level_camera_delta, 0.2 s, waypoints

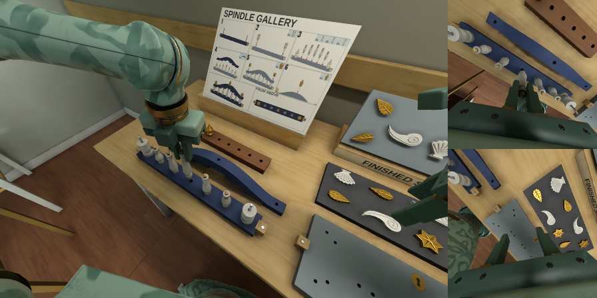R 289 241 95, 0 100 1, 81 -1 59, 56. L -96 302 236, -1 100 0, 97 0 -24, 15. Base. Head 13 50. Camera 450, 0 76 64, 100 0 0

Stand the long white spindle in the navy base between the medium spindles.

R500501500 L499526500500499500485 B500500500
